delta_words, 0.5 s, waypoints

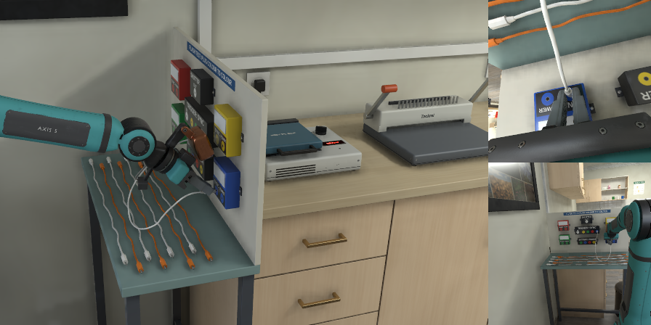R -71 674 1386, 71 65 26, -34 0 94, 11. Base. Camera 797, 1 40 92, 100 -3 0

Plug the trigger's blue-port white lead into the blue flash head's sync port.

R right 1 away 1 tipright 1 close 11 B500500500
